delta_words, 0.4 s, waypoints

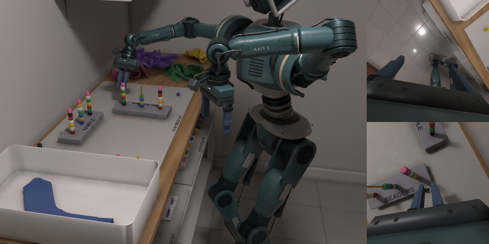R -273 691 1712, -21 86 -46, -92 -2 40, 17. L 95 528 1034, 0 100 0, -41 0 91, 110. Base. Camera 805, 0 46 89, 100 -1 0

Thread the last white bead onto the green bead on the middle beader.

R right 77 up 43 near 36 ccw 9 close 10
